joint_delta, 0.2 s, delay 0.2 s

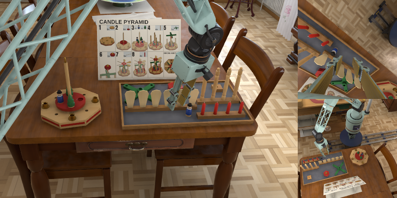R joints 53 41 98 24 41 -101, 593 -591 864, 23 13 -96, -51 86 0, 45. Torso joints 33. Base. Camera -358 -345 1544, 82 -11 -57, -11 -99 4

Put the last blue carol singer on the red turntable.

R513520431479548516500
